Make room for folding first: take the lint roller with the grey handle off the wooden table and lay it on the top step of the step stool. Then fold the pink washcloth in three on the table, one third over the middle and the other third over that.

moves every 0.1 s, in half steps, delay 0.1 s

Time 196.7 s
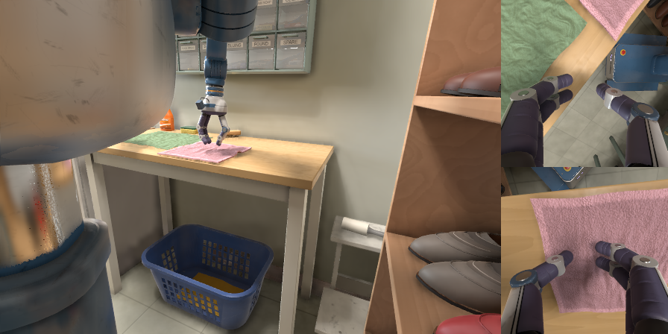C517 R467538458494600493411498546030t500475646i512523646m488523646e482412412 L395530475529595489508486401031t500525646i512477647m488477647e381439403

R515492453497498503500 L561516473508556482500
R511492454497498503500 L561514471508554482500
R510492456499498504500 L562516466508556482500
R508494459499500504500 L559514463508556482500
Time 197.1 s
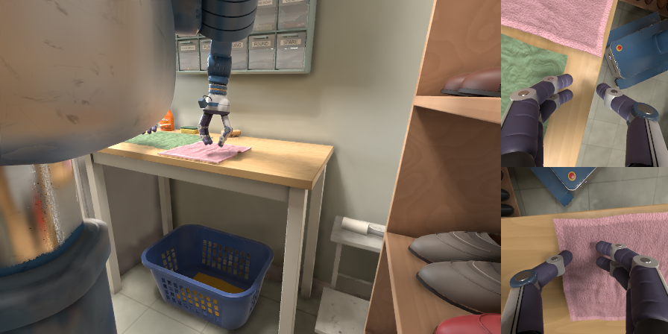C517 R469536449491599492410496544031t500475646i512523646m488523646e487408409 L408532473535592483466495406031t500525646i512477647m488477647e386444404

R507494463499500502500 L558514461508554482500
R507494469499498502500 L556514459510550481500
R504496476499498502500 L550514459508544482500
R504496483 L535508465505534486500
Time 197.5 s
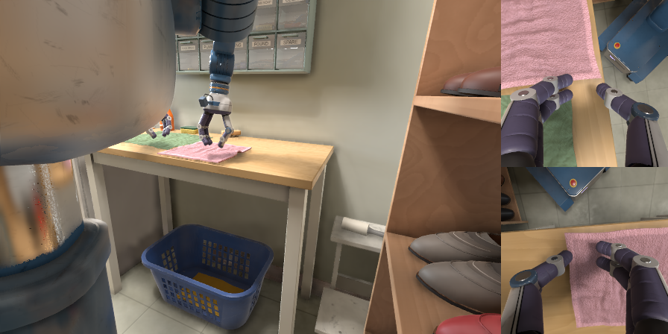C517 R469536443489599491410494544031t500475646i512523646m488523646e491406407 L419534469539589477435509424031t500525646i512477647m488477647e390448404

R503496487498500500500 L521506470502522491500
L509506471
hold
L500502475498500499500
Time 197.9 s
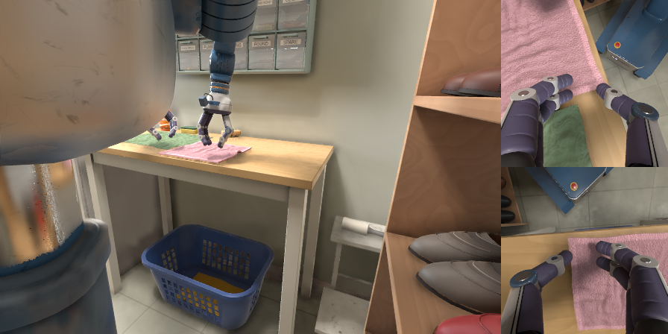C517 R469535442489599490410494544031t500475646i512523646m488523646e491406406 L422535468540588475429513431031t500525646i512477647m488477647e392449404

hold
hold
R503506497 L502510475
R503512497502500500500 L505516472496500499500
R503524497 L509528469
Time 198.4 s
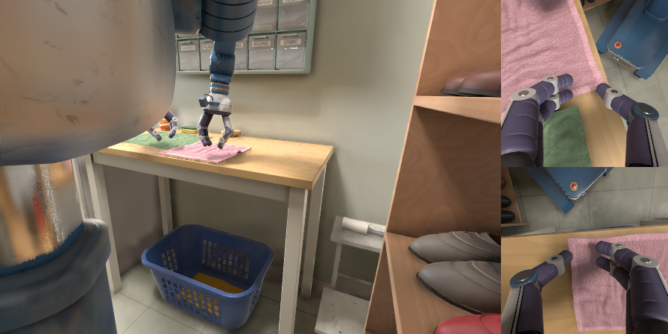C517 R469537442489599490410494543031t500475646i512523646m488523646e491407407 L422536468540588475429513431031t500525646i512477647m488477647e392450404

R501532498502500500500 L513534468497500497500
R502536500 L513538468
R502534500501500498500 L509536471
R503528497 L506528474498500499500
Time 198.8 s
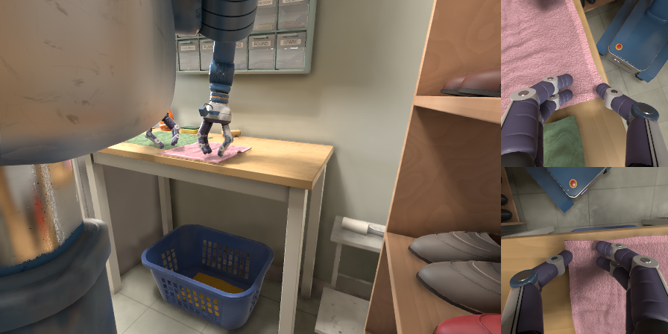C517 R469544442489599491410494543031t500475646i512523646m488523646e488412412 L425544466541587475429514431031t500525646i512477647m488477647e392454405

R503518495502500500500 L502520477
R503510495 L501514477
R503506497 L501508477
hold
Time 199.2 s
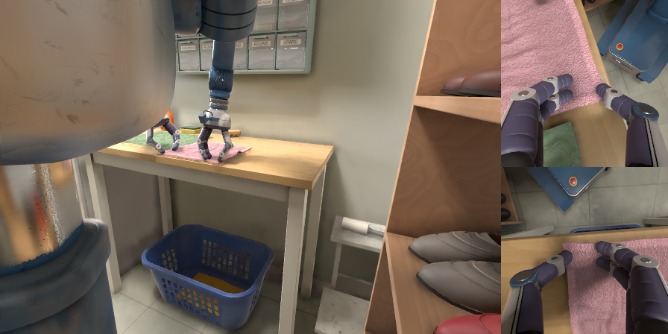C517 R469547442490599492410494543031t500476645i512523646m488523646e487414413 L425547465542587475429514431030t500524645i512477647m488476647e392456405

hold
hold
L503504481
R501504498t500504500i500495500m500496500 L503506481500502498500t500496500i500505500m500505500
R501504498500502502500 L504506483
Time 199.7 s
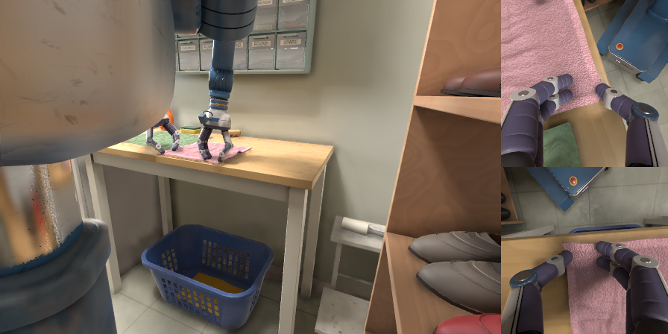C517 R469547442490599492410494543031t500476645i512523646m488523646e487414413 L425547465542587475429514431030t500524645i512477647m488476647e392457405

R500504500t500505500m500496500 L504506484501500496500i500505500m500505500
R499504502500500502500t500504500i500495500m500496500 L506506484503500495500t500496501i500505500m500506500
R499506502501500504500t500504500i500495500m500496500 L506506484505500495500t500496501i500505500m500505500
R499506502t500504500m500496500 L504506484504500493500i500505500m500505500
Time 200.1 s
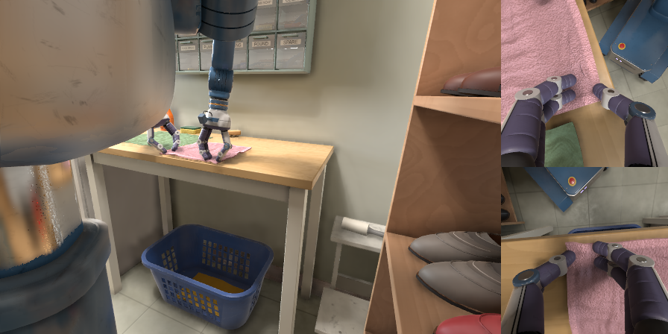C517 R468547442489599492410493543021t500480645i512517646m488519646e487414414 L426547466543587477429517431019t500518645i512483647m488482647e392456405

R499506502501500504500i500495500m500496500 L505506488504500493500t500496501i500505500m500506500
R499506502501500504500t500503501i500495500m500496501 L506506490506502492500t500496501i500505500m500506500
R499506502503500505500t500503501i500495500m500496501 L508506492508502490500t500496501i500505500m500506500
R498506500t500498501i500495500m500496501 L508506492508500490500t500496501i500506500m500506500
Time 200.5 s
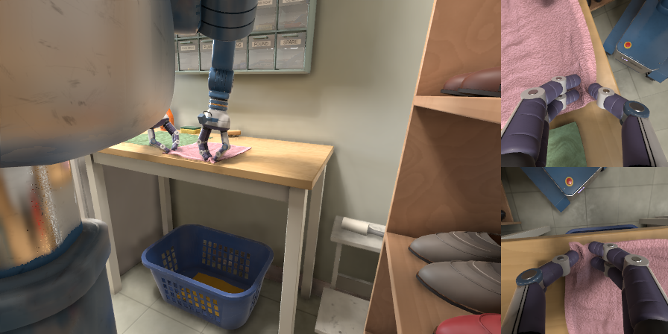C517 R467547443486599493410491543011t500485645i512512647m488514646e488414414 L426547467548586481430524433007t500512645i512488647m488487647e391454405

R499508502501500504500i500495500m500495500 L506504492506500492500t500496501i500506500m500506500
R499508502t500496501i500495500m500495500 L506504490t500496500i500506500m500505500
Ri500495500m500495500 L506506490t500495500i500506500m500506500
Ri500495500m500495500 Lt500498499i500506499m500502499
